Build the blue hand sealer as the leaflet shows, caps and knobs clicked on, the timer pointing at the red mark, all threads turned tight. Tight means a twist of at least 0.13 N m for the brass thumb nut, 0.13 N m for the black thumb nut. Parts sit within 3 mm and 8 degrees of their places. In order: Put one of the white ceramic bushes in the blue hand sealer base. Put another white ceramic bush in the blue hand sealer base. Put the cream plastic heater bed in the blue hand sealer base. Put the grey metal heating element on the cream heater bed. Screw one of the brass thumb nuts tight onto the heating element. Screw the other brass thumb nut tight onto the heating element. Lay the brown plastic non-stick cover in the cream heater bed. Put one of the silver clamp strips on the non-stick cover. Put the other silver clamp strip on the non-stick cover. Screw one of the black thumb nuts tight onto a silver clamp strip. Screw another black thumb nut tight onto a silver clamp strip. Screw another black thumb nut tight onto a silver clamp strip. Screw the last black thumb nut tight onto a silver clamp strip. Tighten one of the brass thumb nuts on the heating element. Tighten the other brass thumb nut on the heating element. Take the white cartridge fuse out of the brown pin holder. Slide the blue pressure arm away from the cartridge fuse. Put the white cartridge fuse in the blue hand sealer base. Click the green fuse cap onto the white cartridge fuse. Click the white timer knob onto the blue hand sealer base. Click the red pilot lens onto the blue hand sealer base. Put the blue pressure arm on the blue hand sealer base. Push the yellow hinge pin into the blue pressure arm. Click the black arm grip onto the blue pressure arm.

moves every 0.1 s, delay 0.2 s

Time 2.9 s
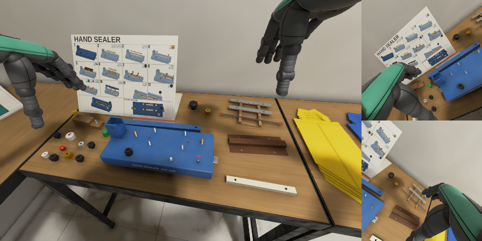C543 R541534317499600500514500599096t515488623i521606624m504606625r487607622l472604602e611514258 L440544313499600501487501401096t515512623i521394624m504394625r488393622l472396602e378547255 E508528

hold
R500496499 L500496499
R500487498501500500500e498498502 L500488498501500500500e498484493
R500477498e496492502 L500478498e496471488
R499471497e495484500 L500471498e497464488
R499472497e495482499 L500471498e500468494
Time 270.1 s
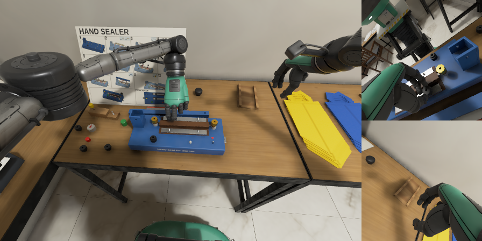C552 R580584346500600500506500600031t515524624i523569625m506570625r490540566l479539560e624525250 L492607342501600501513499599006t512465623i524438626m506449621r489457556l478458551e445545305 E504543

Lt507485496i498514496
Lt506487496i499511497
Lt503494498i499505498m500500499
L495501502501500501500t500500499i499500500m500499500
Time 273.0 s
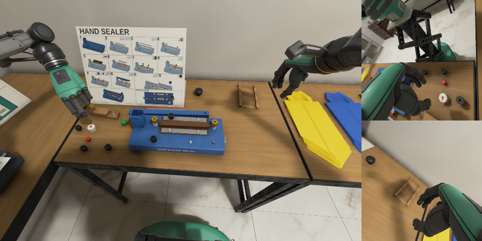C552 R580583346500600500506500600031t515524624i523569625m506570625r490540566l479539560e625525250 L409599338500600501437499578033t515477625i523429626m507429626r490460566l479461560e390538279 E504543

L482538500500495501500e504512503
L495536500e506512504
L499526500
L500512500
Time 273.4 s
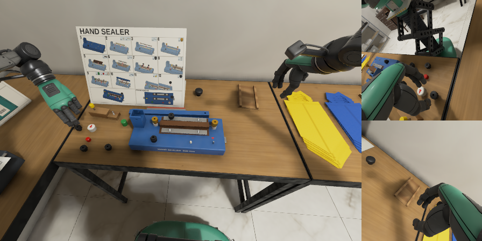C552 R580583346500600500506500600031t515524624i523569625m506570625r490540566l479539560e625525250 L400613338500600501430499571033t515477625i523429626m507429626r490460566l479461560e391542280 E504543

hold
hold
hold
L500502501500499499500
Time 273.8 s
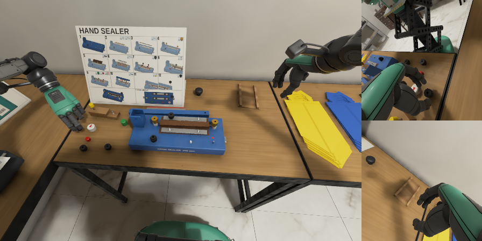C552 R580583346500600500506500600031t515524624i523569625m506570625r490540566l479539560e625525250 L399616338499600501430499572033t515477625i523429626m507429626r490460566l479461560e392543280 E504543

L499505501
L499508501
L499509500t500497500i500504500m500503500
L500508500t500494500i500506500m500506500
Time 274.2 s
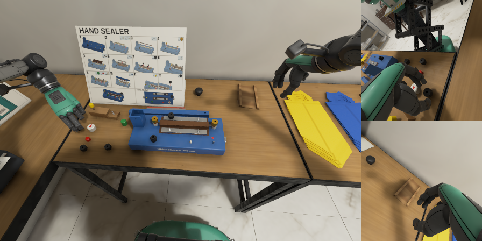C552 R580583346500600500506500600031t515524624i523569625m506570625r490540566l479539560e625525250 L399618338500600501430500571033t515477625i523429626m507429626r490460566l479461560e393544281 E504543

L500506500i500506500
Lt500495500i500506500m500506500
Lt500495500i500506500m500506500
Lt500495500i500506500m500506500
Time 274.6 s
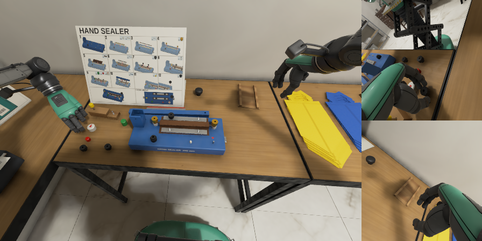C552 R580583345500600500506500600031t515524624i523569625m506570625r490540566l479539560e625525250 L399620338500600501430499571021t515471625i524436626m507435626r490460566l479461560e393546281 E504543

Lt500500499i500501500m500506500
Lt501494499i500504499m499502499
Lt501485496i499507497m499505497r500500498l500500498
L500498500t502481495i499509497m499506497r500500497l501500497
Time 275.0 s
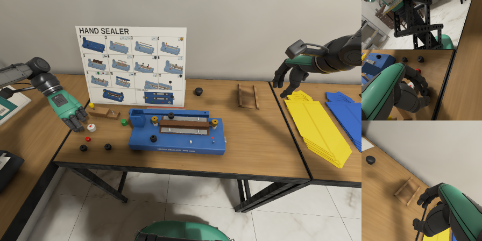C552 R580583346500600500506500600031t515524624i523569625m506570625r490540566l479539560e625525250 L399620338500600501430499571017t515471625i524439626m507440626r490460566l479461560e393545281 E504543

L500496500t501483495m500506497
L500493500i498510497m500507497r500500497l501499497
L499491499r500500497
L499490499t502484495l500500498
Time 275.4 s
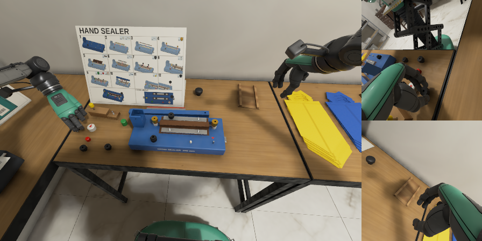C552 R580583346500600500506500600031t515524624i523569625m506570625r490540566l479539560e625525250 L399619338500600501430499571014t515468625i525440626m506440625r491460563l479460556e393545281 E504543

L500490500r500500497l500500498
L501493500
Lr499499497l500499498
hold
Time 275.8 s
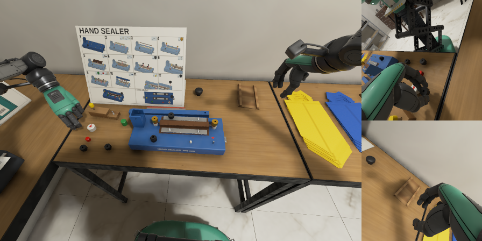C552 R580583346500600500506500600031t515524624i523569625m506570625r490540566l479539560e625525250 L399615338500600501430499571013t515468625i525440626m506440625r491460559l479460554e392544280 E504543

hold
L500493500r500499499l500499498
L501484500
L505470500500498500500
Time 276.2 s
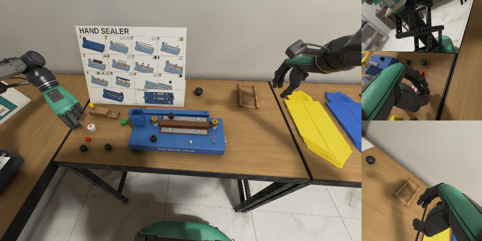C552 R580583345500600500506500600031t515524624i523569625m506570625r490540566l479539560e625525250 L399614338500600501430499571013t515468625i525440626m506440625r490459557l478459552e392543280 E504543

L511459500500496500500r500499499e492483493
L523456500500493500500
L534460500500490500500
L545472500499487500500t503482494i497512496m500508497r500499500
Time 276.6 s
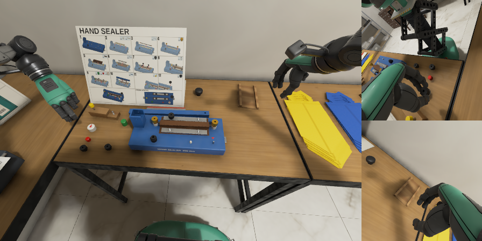C552 R580583346500600500506500600031t515524624i523569625m506570625r490540566l479539560e625525250 L404600339500600501426499567013t515468625i525440626m506440625r490458556l478458551e388538277 E504543

L551482500499485500500t503479493m500509496
L554491501499483499500t503478492i497514495
L555496501500482499500e499497499
L556500500500482499500e500497500
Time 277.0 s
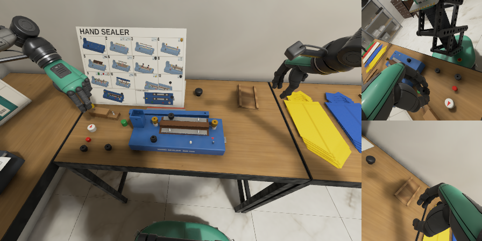C552 R580584346500600500506500600031t515524624i523569625m506570625r490540566l479539560e625525250 L427591339500600501412499547013t515468624i524439626m506441625r490457556l478458551e387536275 E504543

L556500500500483499500e502498503
L556501500500483499500
L556500501500483499500
L557500501500482499500
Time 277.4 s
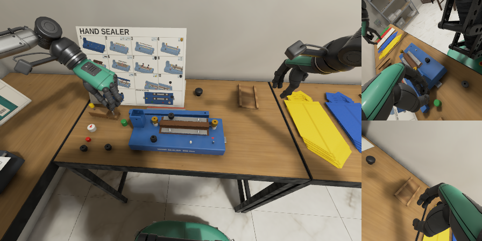C552 R580583346500600500506500600031t515524624i523569625m506570625r490540566l479539560e625525250 L447591339500600500404500528013t515468624i524439626m506441625r490457556l478458551e388535276 E504543

L556500501500482499500e511497513
L556501501500483500500e513495515
L556501501500483500500e516495517
L557502501500482499500e519495519
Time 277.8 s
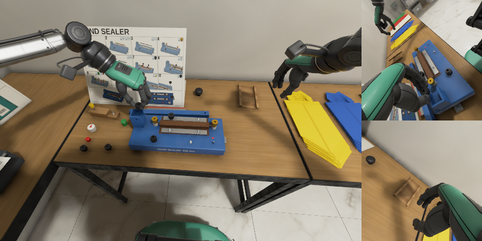C552 R580583346500600500506500600031t515524624i523569625m506570625r490540566l479539560e625525250 L470591340500600500400500503013t515468624i524439626m506441625r490457556l478458551e392534282 E504543

L557500501501482499500e522492520
L556501500501483500500e527490522
L556501501500483500500e532488523
L555504501500483499500e537487523
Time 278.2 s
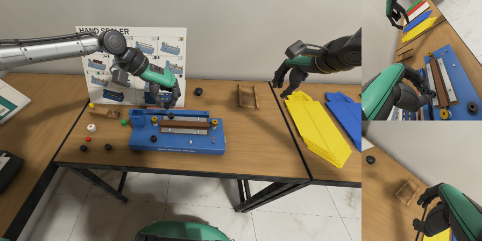C552 R580583346500600500506500600031t515524624i523569625m506570625r490540566l479539560e625525250 L497591340500600500403500475013t515468624i524439626m506441625r490457556l478458551e402531290 E504543

L552509501501483499500e538490521
L537521501501488500500
L519532501501494500500
L506530502
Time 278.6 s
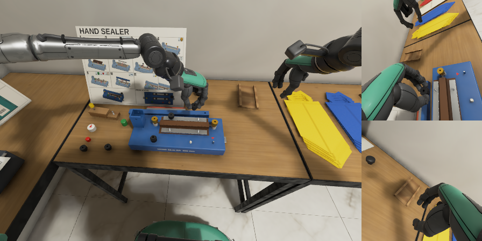C552 R580583346500600500506500600031t515524624i523569625m506570625r490540566l479539560e625525250 L514595340501600499409501458013t515468624i524439626m506441625r490457556l478458551e416528298 E504543

L501520501501499500500
L500509500
hold
hold
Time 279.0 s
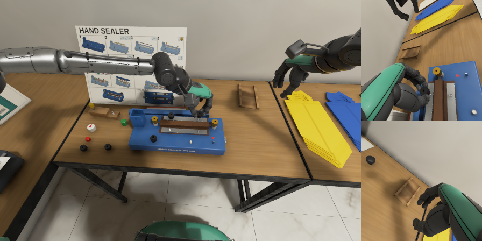C552 R580583345500600500506500600031t515524624i523569625m506570625r490540566l479539560e625525250 L516604341501600500410501456013t515468624i524439626m506441625r490457556l478458551e419531300 E504543

L499500500
hold
hold
L499500501500500499500
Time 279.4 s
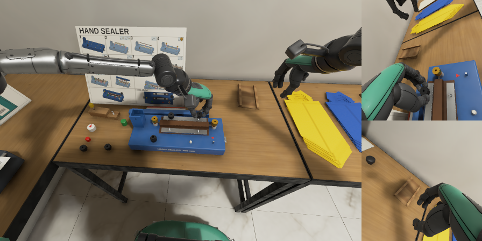C552 R580583346500600500506500600031t515524624i523569625m506570625r490540566l479539560e625525250 L516604341501600500410501456013t515468624i524439626m506441625r490457556l478458551e418531300 E504543

L498500501
L498501501500500499500
L500502500
L500503500
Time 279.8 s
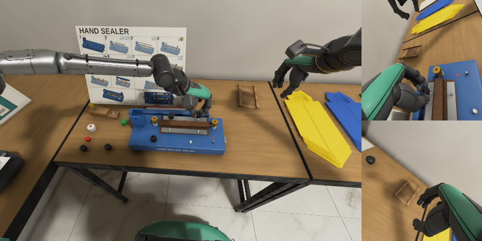C552 R580583346500600500506500600031t515524624i523569625m506570625r490540566l479539560e625525250 L515604341502600500410502456013t515468624i524439626m506441625r490457556l478458551e418532299 E504543

L500504500
L500505500
L500504500
hold
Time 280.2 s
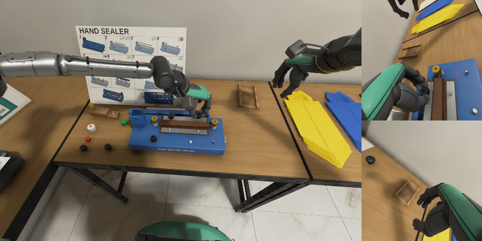C552 R580583346500600500506500600031t515524624i523569625m506570625r490540566l479539560e625525250 L515606341503600500410502456013t515468624i524439626m506441625r490457556l478458551e418533300 E504543

Lt501479492i497515494
L499500500
hold
L499500500500502500500t501480493i497514495m500508497
L499500500500514500500t501482494i497513495m500507497
L500499500501526500500t501483494
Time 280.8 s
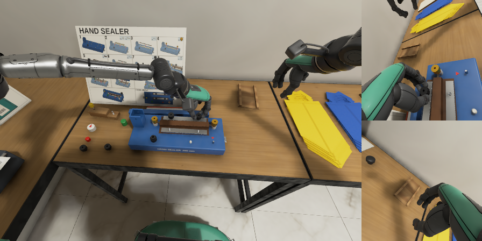C552 R580583346500600500506500600031t515524624i523569625m506570625r490540566l479539560e625525250 L515607341503600500410503457013t515468624i524439626m506440625r490457556l478458551e418533300 E504543

L501499500501534500500t501484495i498512496m500507497e506533500
L500500500501542500500t501485495m500506497
L500500500501550500500
L500500499502554499500
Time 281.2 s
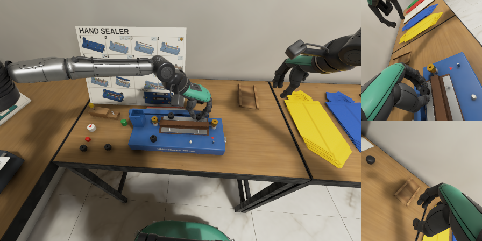C552 R580583346500600500506500600031t515524624i523569625m506570625r490540566l479539560e625525250 L515607341502600500400502492014t515468624i524439626m507440625r490457556l478458551e421544300 E504543

L500500499501554499500t500486496
L501500499501554500500i497512496
L501500499502554501500t501489497i497510497m499506498
L501499500502555501500t501495499i499503499m500502500e571490498
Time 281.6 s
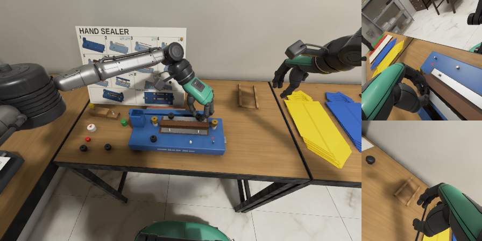C552 R580583346500600500506500600031t515524624i523569625m506570625r490540566l479539560e625525250 L516607341502600500422502562014t515468624i525439626m507439625r490457556l478458551e441549303 E504543

L501499500502552501500t500499500i501499500m500499500
L500499500501535501500t500500499i501498500m501498500
L500499500t499501500i500498500m500497500
L499499500501503501500t499501499i500498500m500497500
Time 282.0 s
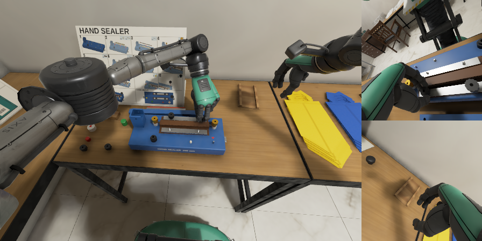C552 R580583345500600500506500600031t515524624i523569625m506570625r490540566l479539560e625525250 L516607340502600500484500599016t516470625i525438626m507439626r490457556l478458551e466546302 E504543

Lt499504500i500494500m500494500r500500501l500500501
Lt500504500r500502503l500502504
Li499497499m500497500r500503504l500501503
Lt500501500m499499500r500503504l501502505
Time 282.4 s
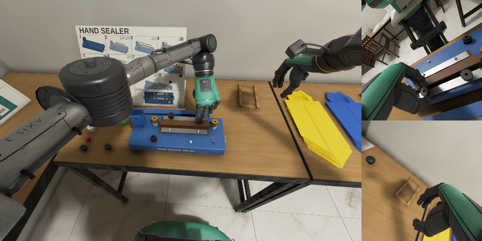C552 R580583345500600500506500600031t515524624i523569625m506570625r490540566l479539560e625525250 L516607340502600501490499600024t515473624i525434626m507434625r490457557l478458551e467546301 E504543

L500500501r500501506l500500503
L500501501t500499500l500500503
Ll500500502
Lr500500502
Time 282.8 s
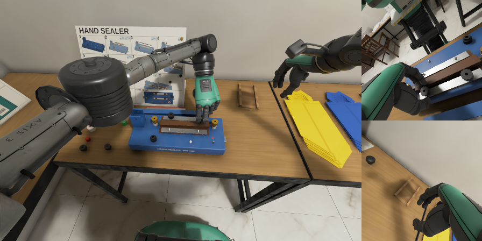C552 R580583345500600500506500600031t515524624i523569625m506570625r490540566l479539560e625525250 L516607340501600501490499600027t515475624i524432625m506432626r490460563l478460557e468546301 E504543

Lr500500501l501501502
hold
L499499500500490500500
L499500500500470500500e458502509
L498500500499453500500
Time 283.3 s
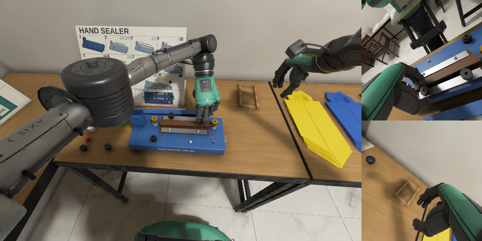C552 R580583345500600500506500600031t515524624i523569625m506570625r490540566l479539560e625525250 L516607340501600501489499599027t515474624i524432625m506432626r490460566l479461559e466546302 E504543

L498499499499446500500
L499499499499445499500t500497500i500504500m500504500e431505498
L500499499500445499500t500496499i500501500m500502499
L500499499499454499500t500499500m500502500
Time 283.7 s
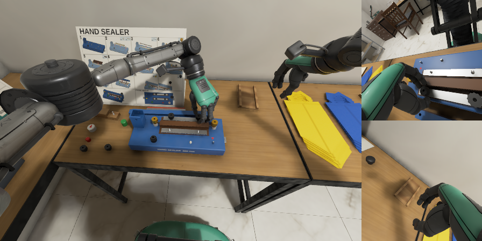C552 R580583346500600500506500600031t515524624i523569625m506570625r490540566l479539560e625525250 L516607341500600502425499566025t515473624i524433625m506433626r490460566l479461559e440549304 E504543

L500499498499475498500t500499500i500499500m500501500
L500499499500492499500t500496499i500503499m500503499r500500499l500500499
Lt501491498i499505499m500505498r500500497l500500497
L501500500t501490497i499505499l501500497
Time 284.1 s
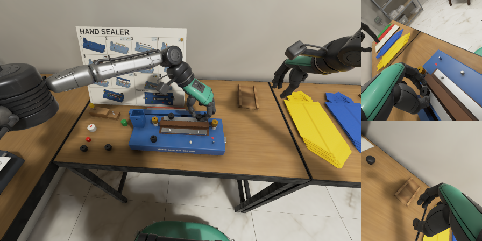C552 R580583346500600500506500600031t515524624i523569625m506570625r490540566l479539560e625525250 L516607341501600501404500529021t515471624i524434625m506436625r490460566l479461559e427548301 E504543

L504500499m500503499r500500497
L511499496t501491498r500500497l501499498
L514499500501500501500r500500497l500500498e512496504
L510499511t500499500i501497501m500496502r500500504l500500504e516496505
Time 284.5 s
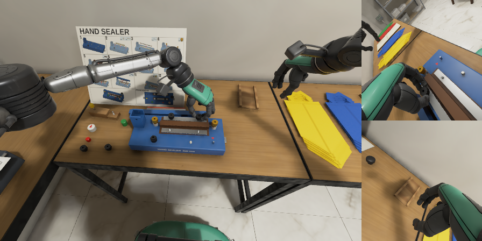C552 R580583346500600500506500600031t515524624i523569625m506570625r490540566l479539560e625525250 L516607341500600501404500529017t515470624i523438624m506439624r490460562l479461556e428548302 E504543

L502500517t499495499r499499504l499500504
L492500514r499499504
L483500504t500499500l500500501
L479499492r500500501
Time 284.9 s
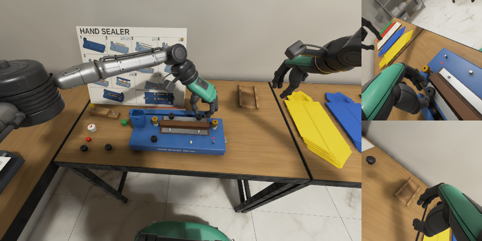C552 R580583346500600500506500600031t515524624i523569625m506570625r490540566l479539560e625525250 L518607345499600502404499529019t515471624i524436625m506436625r490460565l479461559e431548303 E504543

L484500481
L491501473i500508499
L499501475i499511499
L507502481i499509499m501507498e500497501
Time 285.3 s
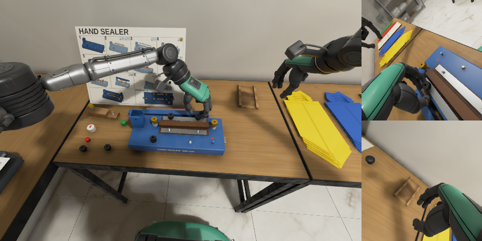C552 R580584346500600500506500600031t515524624i523569625m506570625r490540566l479539560e625525250 L512607342500600503404499529026t515470624i525427626m505432626r490460566l479461559e423547300 E504543

L515500495i500502499m501507497
L519499508i500499500m500502499
L516500519
L508500525t498499500m500499501
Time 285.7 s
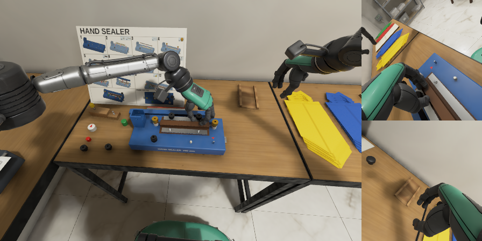C552 R580583346500600500506500600031t515524624i523569625m506570625r490540566l479539560e625525250 L517607337500600502404499529018t515470624i524438625m506436625r490460566l479461559e427547302 E504543

L499499525t494496499
L490500518t491491498
L483500505
L480499492t498499500e478497495
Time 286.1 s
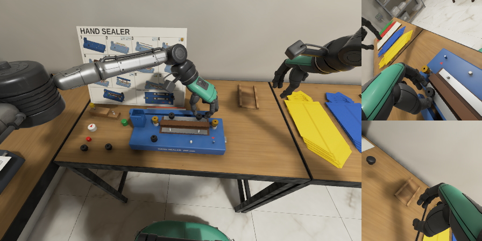C552 R580583346500600500506500600031t515524624i523569625m506570625r490540566l479539560e625525250 L518607345499600502404499529021t517472625i524436625m506436625r490460566l479461559e432548303 E504543

L485499480e476496494
L490501472e479497494
L498501475i500512498e487499496
L507502481i499508498m501508498
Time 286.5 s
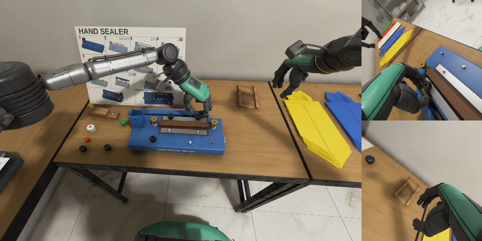C552 R580584346500600500506500600031t515524624i523569625m506570625r490540566l479539560e624525250 L512607340500600503404499529025t514470624i524431626m506429627r490460566l479461559e423547300 E504543

L515501495i500501499m500508497
L520500508t501500500i500498500m500502499
L516500519
L508499525m500499501
